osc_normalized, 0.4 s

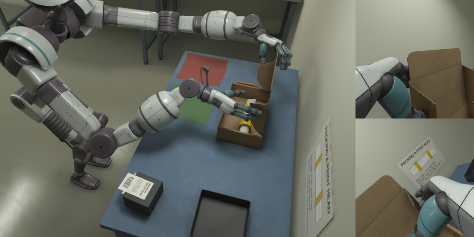R 1017 -76 1071, 79 53 -30, 56 -83 2, 105, tips 21 -11 152, 30 127 154, 5 103 154. L 1091 173 1085, 29 -65 -70, -74 31 -59, 74, tips 21 -11 153, 30 -105 155, 6 -106 154. Base. Camera 997 -1006 1939, -20 65 -74, 96 29 0

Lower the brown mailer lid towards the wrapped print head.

[-0.063, 0.000, -0.044, 0.000, 0.000, 0.000, -0.78, 0.000, 0.000, 0.000, 0.000, 0.000, 0.000, 0.012, 0.027, -0.007, -0.077, -0.033, -0.048, 0.107, -0.021, -0.138, -0.24, 0.008, 0.004, 0.006, 0.000, 0.000, 0.000, 0.000, 0.000, 0.000, 0.000, 0.000, 0.000]
